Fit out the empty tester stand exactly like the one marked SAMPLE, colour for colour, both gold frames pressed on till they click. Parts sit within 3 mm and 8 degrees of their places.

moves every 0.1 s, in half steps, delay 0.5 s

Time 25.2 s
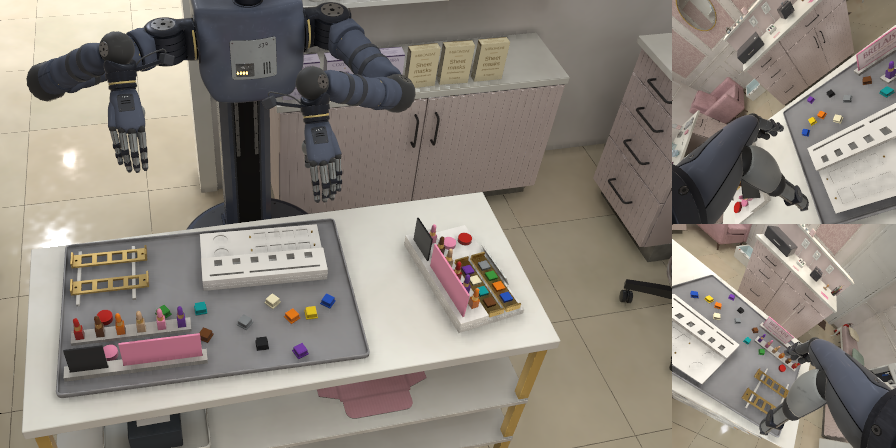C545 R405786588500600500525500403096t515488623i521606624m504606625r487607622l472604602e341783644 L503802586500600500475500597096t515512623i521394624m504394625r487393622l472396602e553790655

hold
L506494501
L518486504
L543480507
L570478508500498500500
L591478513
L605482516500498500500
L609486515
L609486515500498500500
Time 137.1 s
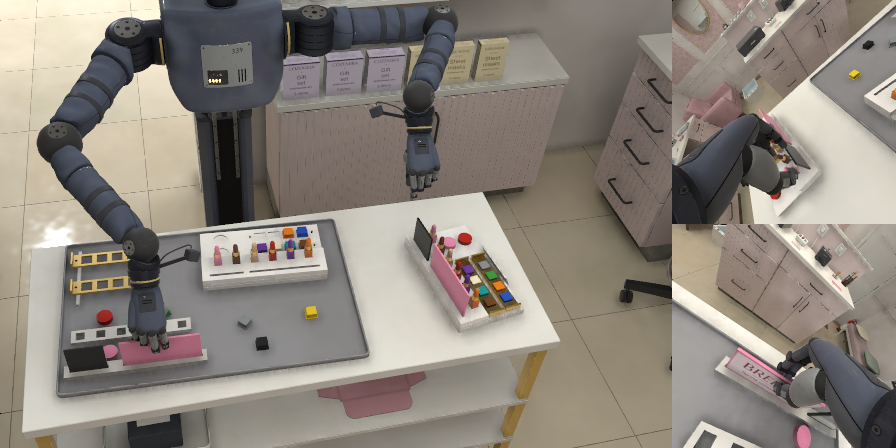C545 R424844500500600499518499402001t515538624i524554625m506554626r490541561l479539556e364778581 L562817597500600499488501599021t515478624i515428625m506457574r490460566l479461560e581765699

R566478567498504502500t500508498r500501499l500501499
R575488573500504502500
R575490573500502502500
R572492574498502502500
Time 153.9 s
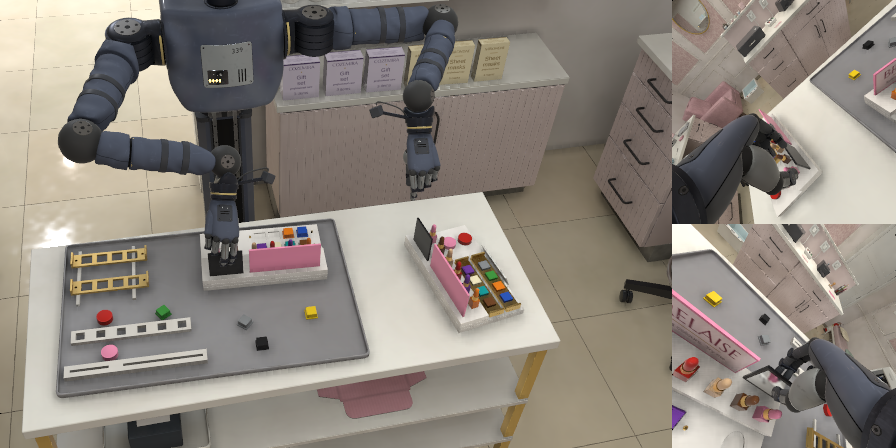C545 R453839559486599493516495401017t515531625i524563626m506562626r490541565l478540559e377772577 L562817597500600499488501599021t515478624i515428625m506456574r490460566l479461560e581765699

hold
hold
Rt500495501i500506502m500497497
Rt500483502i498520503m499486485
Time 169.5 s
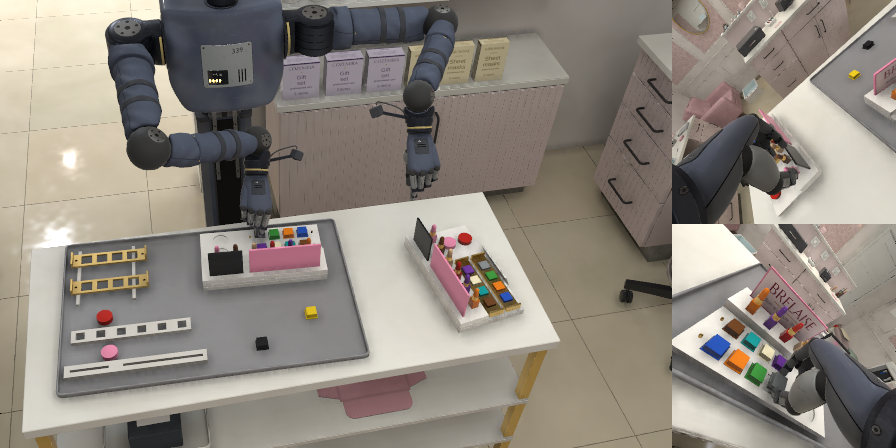C545 R470854595491599487516489402010t515529624i515563625m507545562r490542556l478542551e412779580 L562817597500600499488501599021t515478624i515428625m506456574r490460566l479461560e581765699

R495506495517500487500
R495504495517498489500
R497502495512498492500
R500500498505500497500
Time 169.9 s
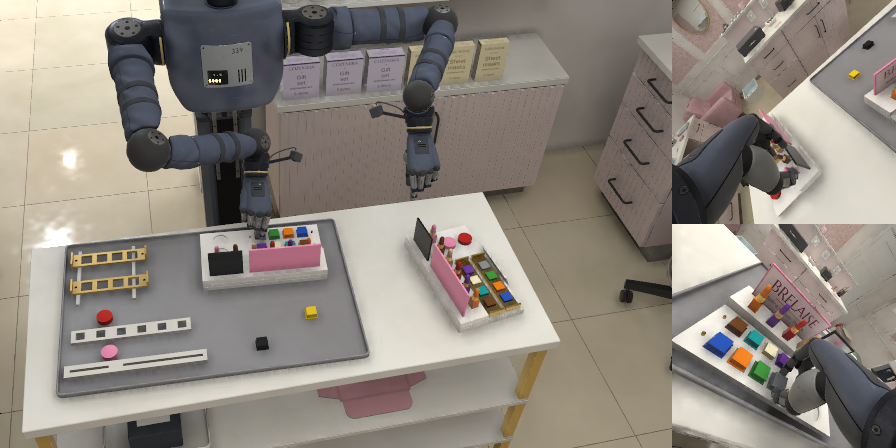C545 R471856596493599488515489402009t515529624i515563625m507545562r490542556l478542551e411780580 L562817597500600499488501599021t515478624i515428625m506456574r490460566l479461560e581765699

hold
hold
Rt501509498i501490498r500501500
R498498500t500503499i500497499
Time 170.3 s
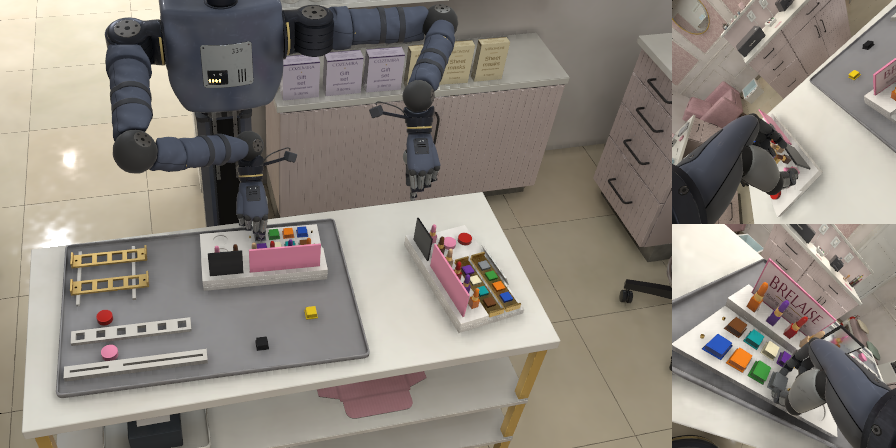C545 R470857595502600499516499401009t515529624i515563625m507545562r490542556l478542551e403780578 L561817597500600499488501599021t515478624i515428625m506456574r490460566l479461560e581765699

Rt500499500i500501500r500499500
R500498500t500498500i500502500r500499500
R500490500t500497500i500503500
R500478500t500496500i500504500
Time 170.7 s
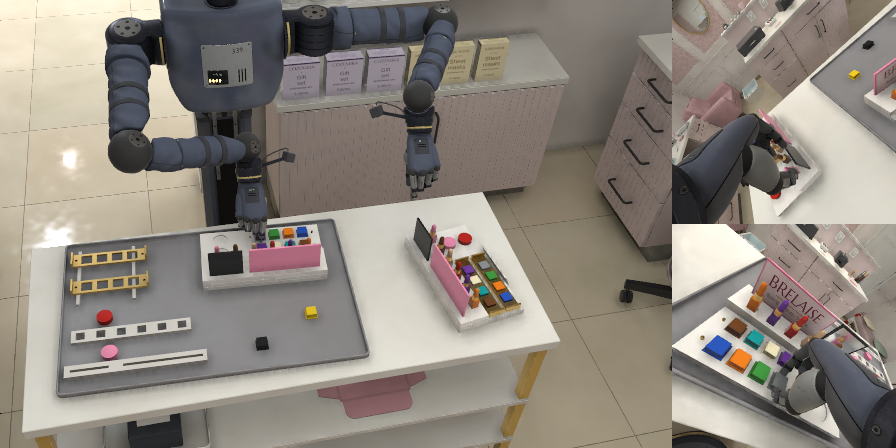C545 R470857595502600500515500401009t515529624i515563625m507545562r490542556l478542551e403780578 L562817597500600499488501599021t515478624i515428625m506456574r490460566l479461560e581765699

R498462500500502500500t500488500i500512500m500499505r500500503l500499504
R495446495500504500500i500512500m500499506r500499504l500499503
R485428483500508500500t500492500m500500506r500499507l501498505
R474416468500514500500m500500506l500500503
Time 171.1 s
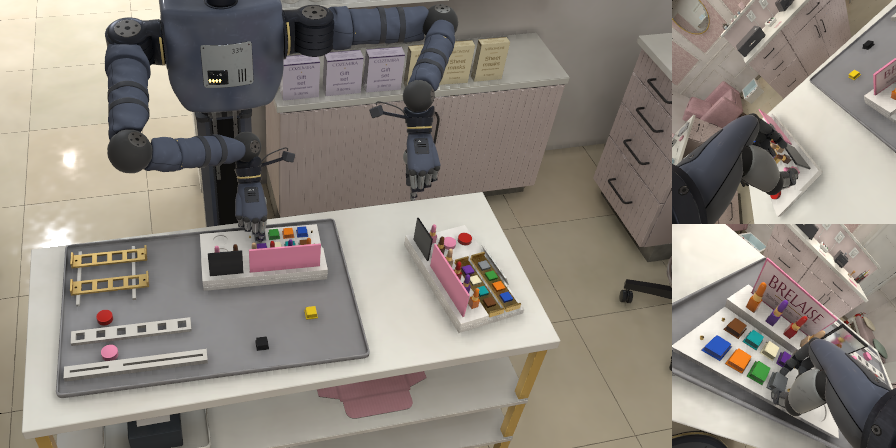C545 R470857595502600500515500401013t515527624i515566626m507545562r490542556l478542551e402779578 L562817597500600499488501599021t515478624i515428625m506456574r490460566l479461560e581765699

R457422450500522500500m500500506r500499504l500500503
R444438435500526502500l500500502
R436458423502528502500r500500502l501499503
R433474419502530500500
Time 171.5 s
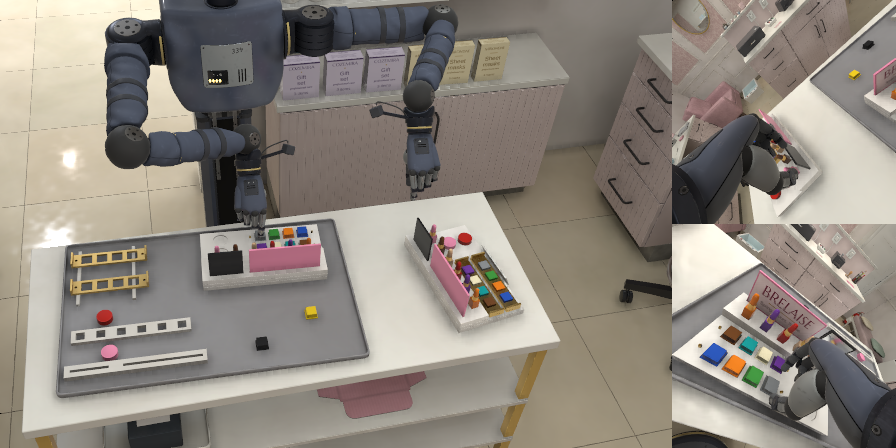C545 R469847594502600500513500401029t515517624i515578625m507544567r491541560l478541554e400772577 L562817597500600499488501599021t515478624i515428625m506457574r490460566l479461560e581765699

R430488416500532500500
R430496416500530502500
R430500416500530502500
R429502418500530502500
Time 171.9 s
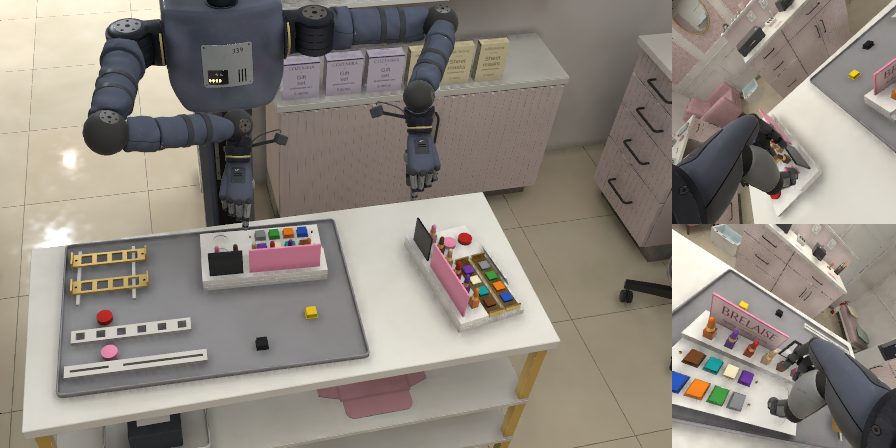C545 R460832583502600500497500400032t515515624i515579625m507544574r491540565l478540558e386763576 L562817597500600499488501599021t515478624i515428625m506456574r490460566l479461560e581765699

R429502418500530500500
R430500416500530500500
R430500416498530502500
R430500416498530502500
